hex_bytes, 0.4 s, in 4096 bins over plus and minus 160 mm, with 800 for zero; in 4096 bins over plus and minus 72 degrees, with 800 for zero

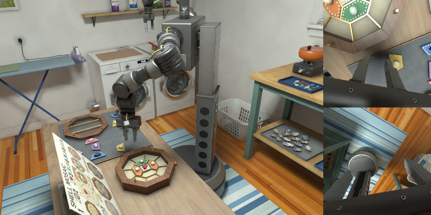R -113 306 2003, 0 100 0, 37 0 93, 110. L -184 659 962, -2 100 -1, -99 -2 17, 33. Base. Camera 763, -2 46 89, 100 5 0

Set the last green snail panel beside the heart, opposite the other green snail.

800800800800800800000337A808748147FCA6DB31800800800
